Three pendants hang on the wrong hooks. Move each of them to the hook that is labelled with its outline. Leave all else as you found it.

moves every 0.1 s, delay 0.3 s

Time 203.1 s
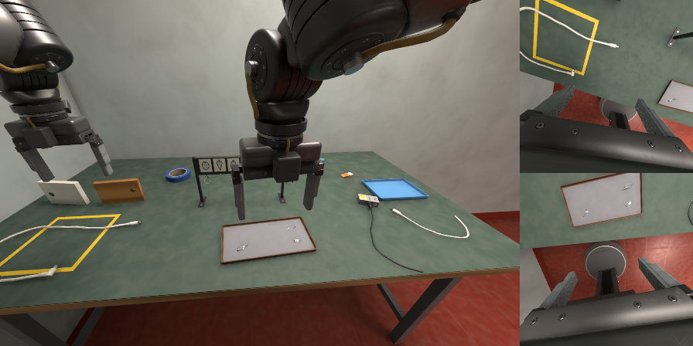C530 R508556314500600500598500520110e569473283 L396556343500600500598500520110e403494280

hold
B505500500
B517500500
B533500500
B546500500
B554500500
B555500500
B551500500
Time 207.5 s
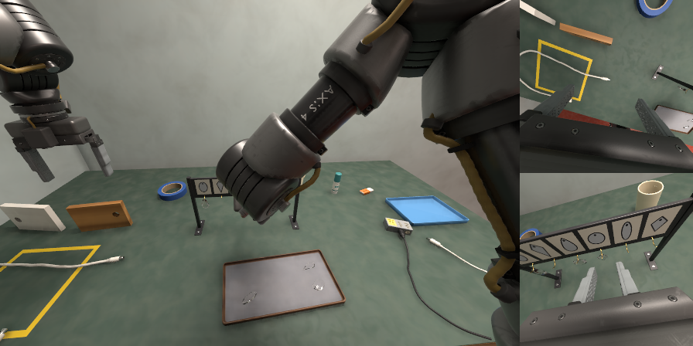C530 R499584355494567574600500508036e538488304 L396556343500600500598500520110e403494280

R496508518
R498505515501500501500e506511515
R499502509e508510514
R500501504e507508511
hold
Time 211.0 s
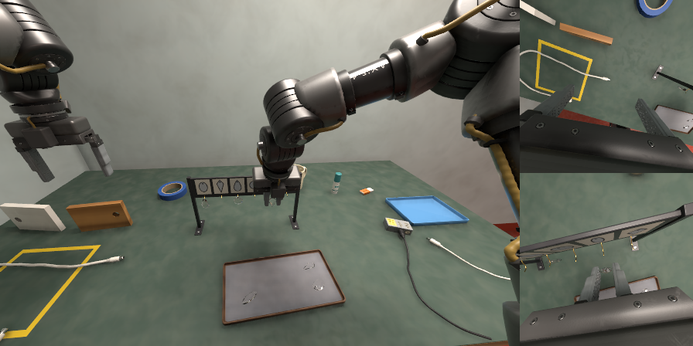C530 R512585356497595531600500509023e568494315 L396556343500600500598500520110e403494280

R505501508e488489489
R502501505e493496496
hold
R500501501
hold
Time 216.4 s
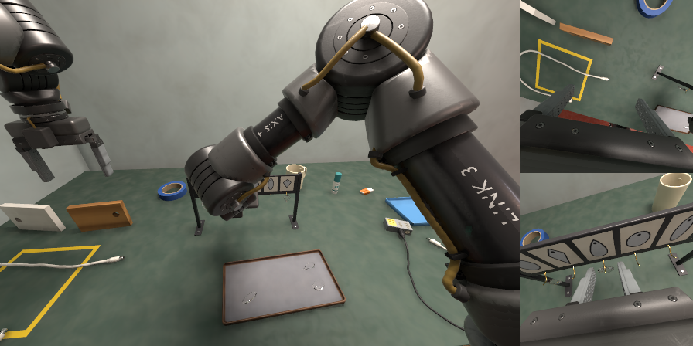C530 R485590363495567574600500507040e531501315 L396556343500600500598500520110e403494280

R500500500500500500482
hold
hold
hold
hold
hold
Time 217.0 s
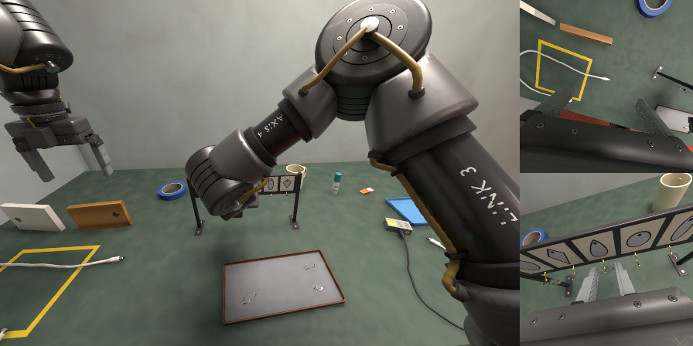C530 R485590363495567574600500507027e531501315 L396556343500600500598500520110e403494280

R500499500500500500495
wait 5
R500500498492500499500
R500499496484500499500
R501498495479500499500
R501499495478499499500
R501499495479499498500
R500498494479500498500
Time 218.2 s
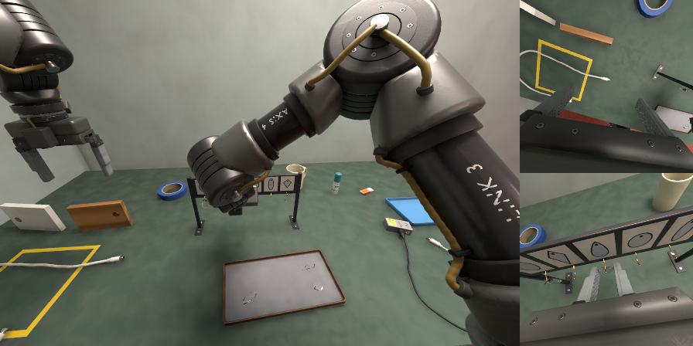C530 R485590363495574567600500507027e535501316 L396556343500600500598500520110e403494281

R500497493482500499500
R501496492486500499500
R503495490492500499500
R506494488
R513494488
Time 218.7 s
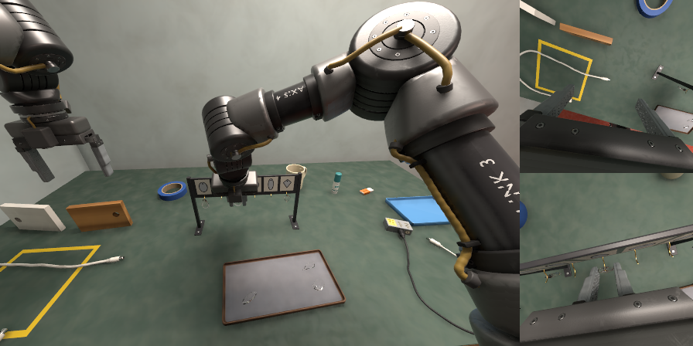C530 R485589360497593538600500508027e542502320 L396556343500600500598500520110e403494280

R522495491
R527498498
R526500505
R518502510
R510503510
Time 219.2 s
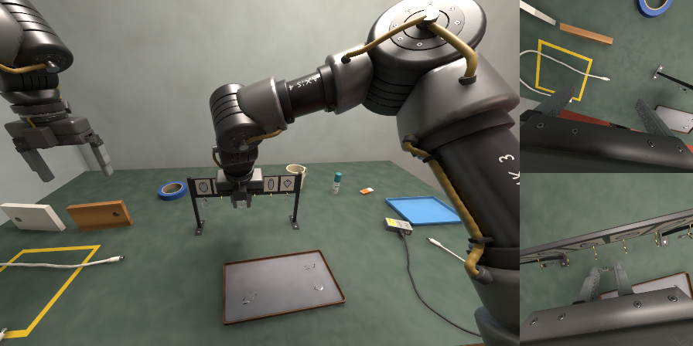C530 R490586355498595531600500508027e548499319 L396556343500600500598500520110e404494281

R503503507
R501502504
R500501502
hold
hold
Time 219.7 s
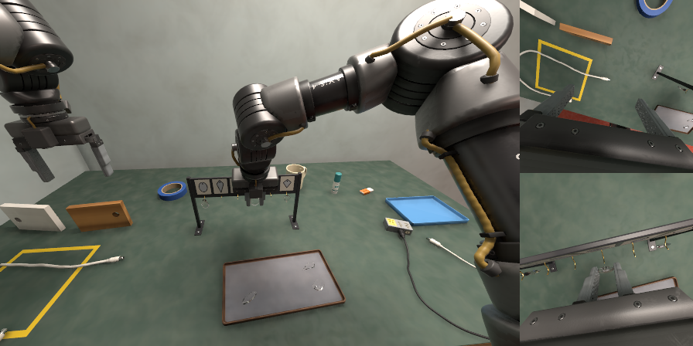C530 R497587358498595531600500508027e555500321 L396556343500600500598500520110e403494280

hold
R500501501
R500502502
R500502503
R500502503501500501500
R499502504505500501500
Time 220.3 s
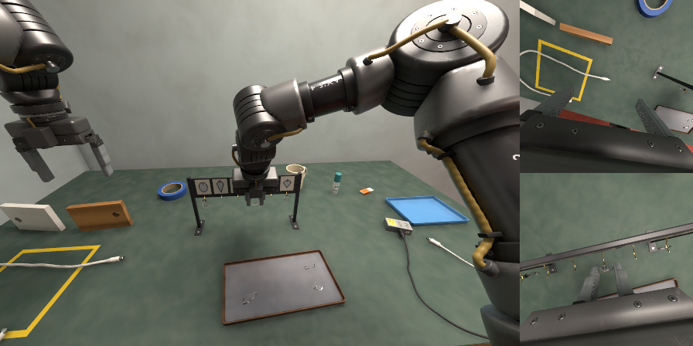C530 R497588359498595531600500508027e555500321 L396556343500600500598500520110e403494280

R500503505509500501500
R500502505515500501500
R500502505519500501500e491494493
R499501505521500501500
R499501505520500501500
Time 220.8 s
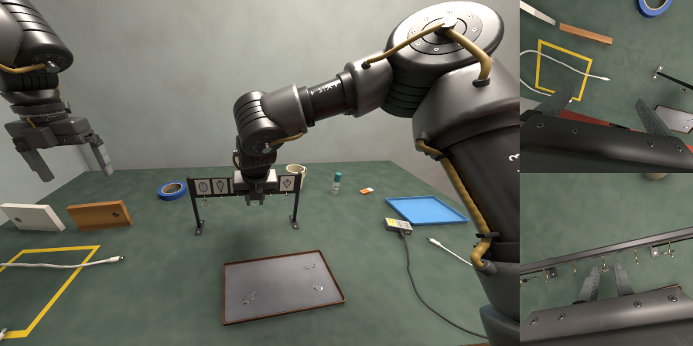C530 R497589361497592538600500508027e554501321 L396556343500600500598500520110e403494280

R500500505520500502500
R500501504519500502500
R500500502513500501500
hold
hold
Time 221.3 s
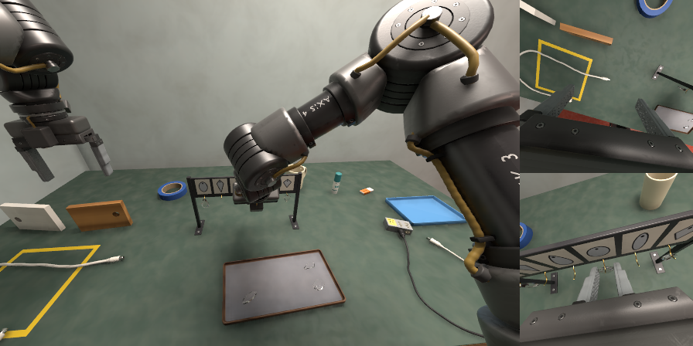C530 R497590364495574567600500508027e548499319 L396556343500600500598500520110e404494280

hold
hold
hold
R499500499500500500513
hold
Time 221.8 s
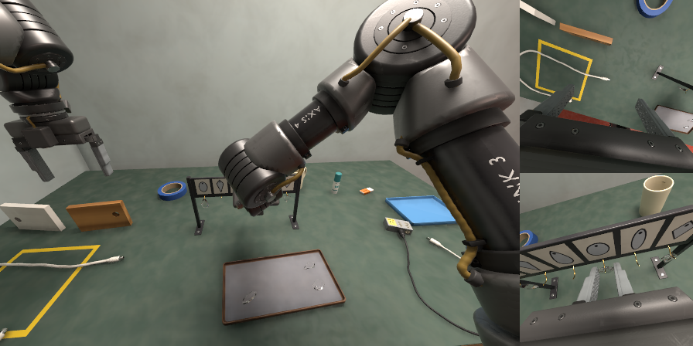C530 R497590364495568573600500507027e543499318 L396556343500600500598500520110e403494280

R500500500
hold
hold
hold
R500500497
R501500493
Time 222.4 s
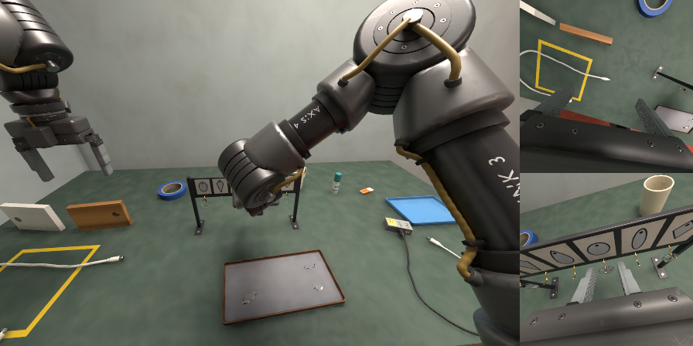C530 R497590364495568573600500507040e543499318 L396556343500600500598500520110e403494280

R500500488
R498500484
R490501481
R478502482
R465503484
R455503488e457506484
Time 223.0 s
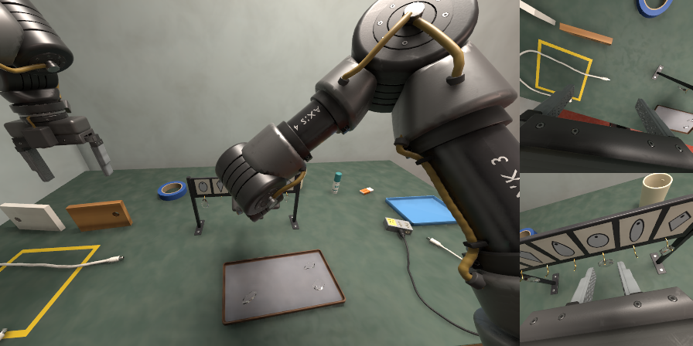C530 R497590360494568573600500508040e541498316 L396556343500600500598500520110e403494280

R449504492501500500500
R448504496
R453504501e468520496
R460503506e478525506
R470503510e487524510
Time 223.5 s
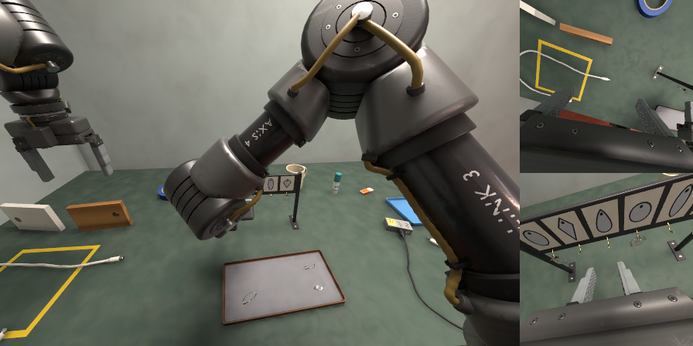C530 R479591353495568573600500507040e523500310 L396556343500600500598500520110e403494280

R479502514e492518508
R488501516
R495500515
R499499511501500501500
R500499507
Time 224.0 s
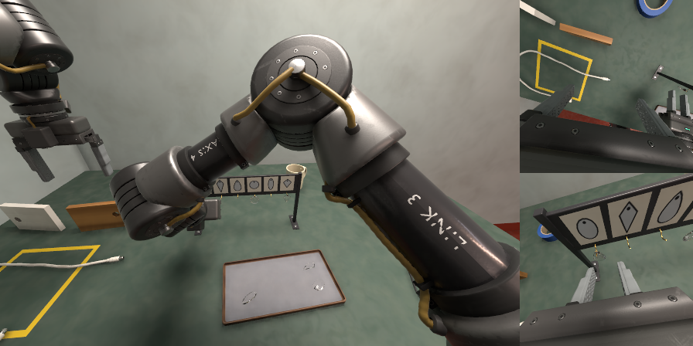C530 R461593356495568573600500507040e513511311 L396556343500600500598500520110e403494280

hold
R500500501
hold
hold
R500500500500500500476
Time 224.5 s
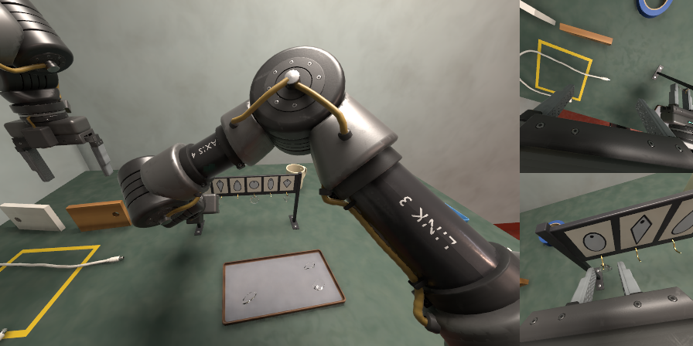C530 R460593361495567574600500507040e513512312 L396556343500600500598500520110e403494280

hold
hold
hold
hold
hold
R500500500500500500494
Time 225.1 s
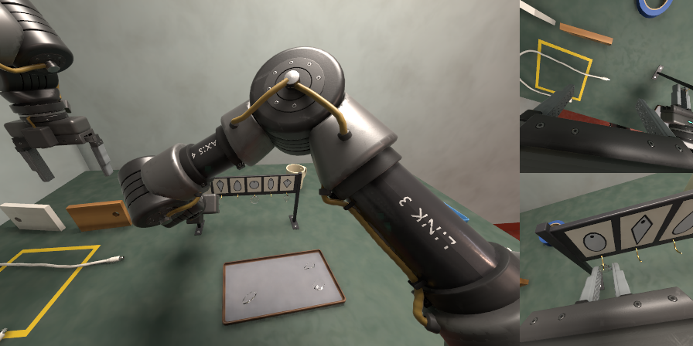C530 R460593361495567574600500507021e513512312 L396556343500600500598500520110e404494280

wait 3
R500499498492499499500
R501499495484499499500
R501499493479500499500
R501499492479500498500e511495504
R500497492478500498500e507493500
R500496492479500498500e505496500
R501496492482500499500
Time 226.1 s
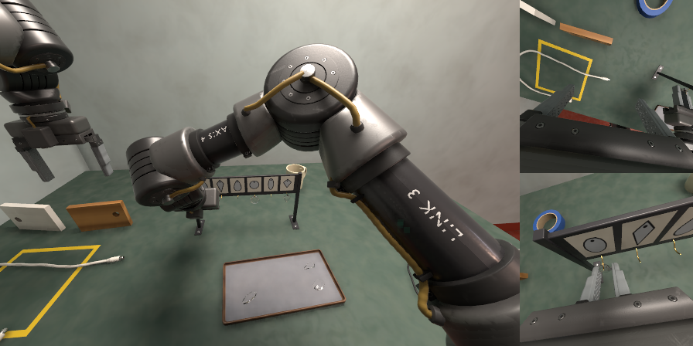C530 R460593360495579562600500508021e517511315 L396556343500600500598500520110e403494280

R501496491486500499500
R504495490492500499500
R508494488
R518494488
R530494490
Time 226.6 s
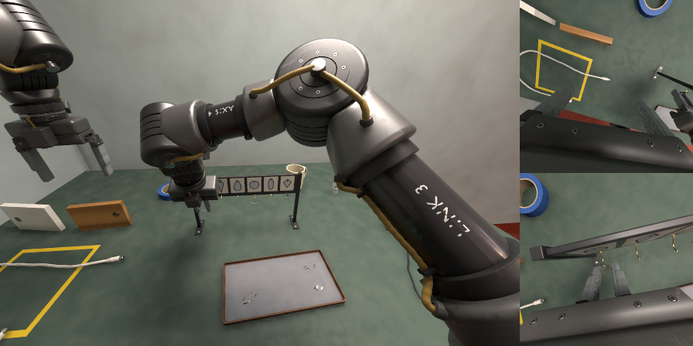C530 R460591355497594534600500508021e519510315 L396556343500600500598500520110e403494280

R541496496
R544498501
R540501505
R532502508
R521503510
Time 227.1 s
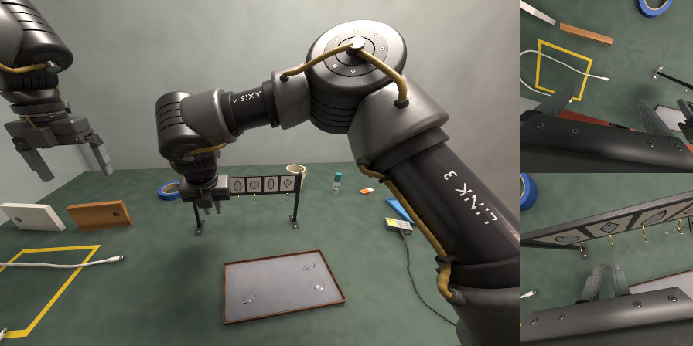C530 R471588351498595531600500508021e530505318 L396556343500600500598500520110e404494281

R512503511
R505503508
R501502505
R500501502
hold
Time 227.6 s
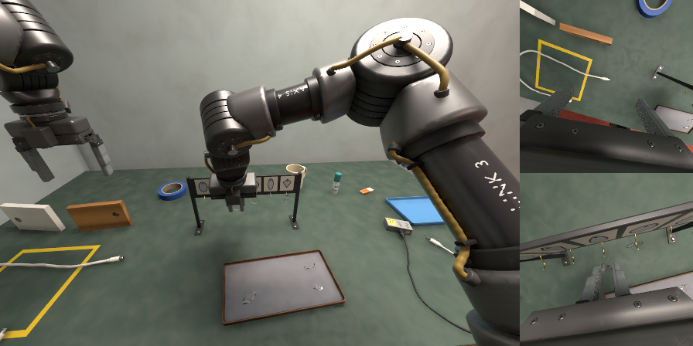C530 R485589355498595531600500508021e543504322 L396556343500600500598500520110e403494280

hold
R500501501
R500502502
R500502503
R500502504501500501500
R500502505505500501500
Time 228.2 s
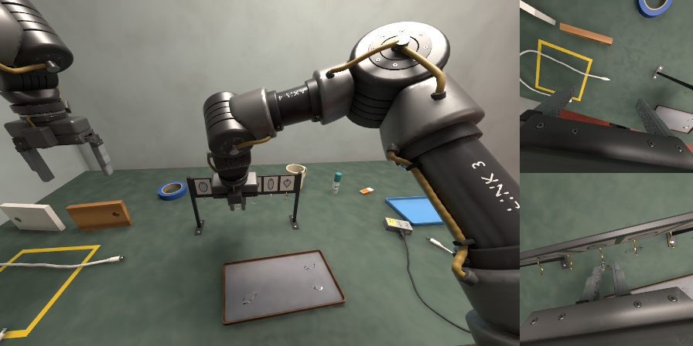C530 R485590356498595531600500508021e544505323 L396556343500600500598500520110e403494280

R500503506510500501500
R499503506515500501500
R499503507519500502500
R499502507520500502500
R500502507520500502500
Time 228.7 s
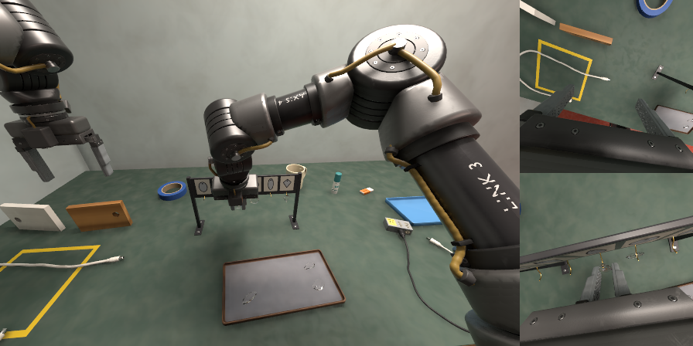C530 R485592359497592539600500508021e543506323 L396556343500600500598500520110e403494280

R500501506520500501500
R499501505519500501500
R499500503513500501500
hold
hold
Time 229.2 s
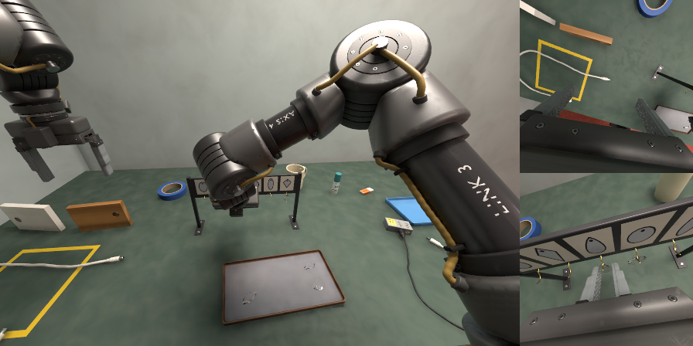C530 R485593362495574567600500508021e537505321 L396556343500600500598500520110e403494280

hold
hold
R500500500500500500513
hold
hold
hold
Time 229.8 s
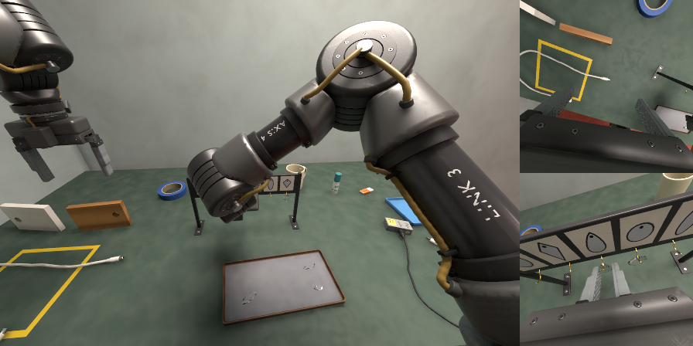C530 R484593363494568573600500508021e533506319 L396556343500600500598500520110e403494280

R500500499
R500500496
R501500491
R502498483e494492491
R502495475e490483481
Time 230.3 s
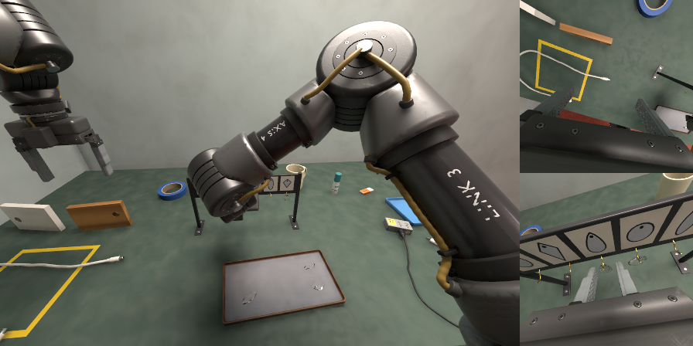C530 R484593363494568573600500508034e533506319 L396556343500600500598500520110e403494280

R503487468e489474471
R505480466e494471469
R506474468
R505473474
R504474480
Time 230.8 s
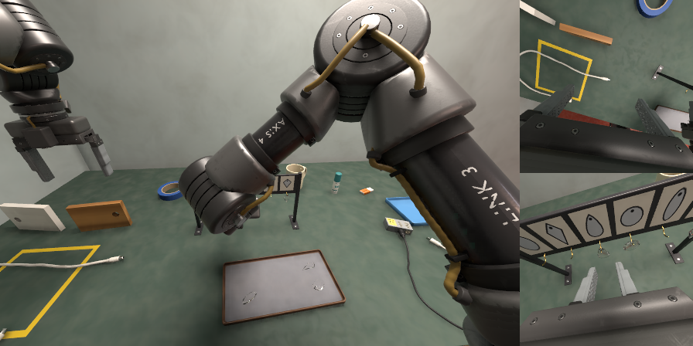C530 R485591353494568573600501508034e529500312 L396556343500600500598500520110e404494280

R504477485
R503482490
R502488493
R501494496
hold
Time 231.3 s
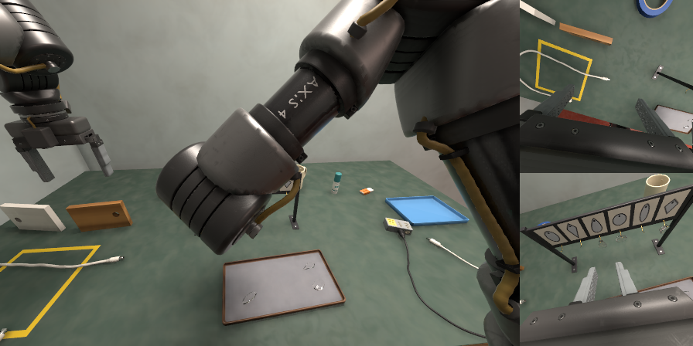C530 R488578341494568573600501508034e532488301 L396556343500600500598500520110e403494280

R500499500
hold
hold
R500500500
hold
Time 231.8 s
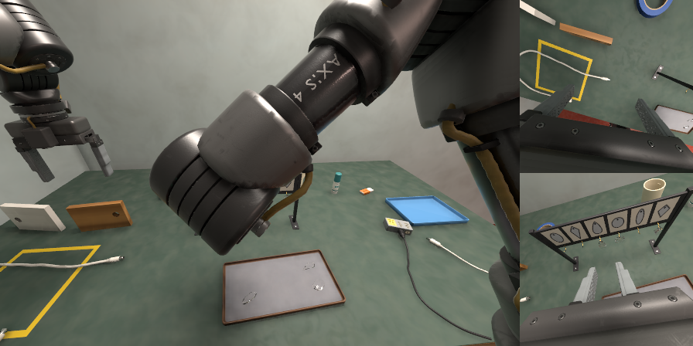C530 R488575339494568573600500508034e534486299 L396556343500600500598500520110e403494280

hold
hold
hold
hold
hold
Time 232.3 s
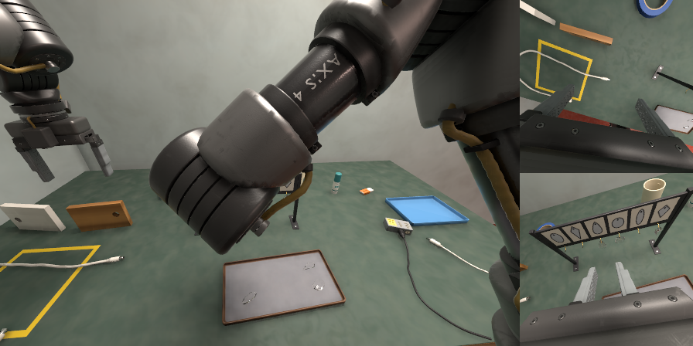C530 R488575339494568573600500508034e534486299 L396556343500600500598500520110e403494280

done
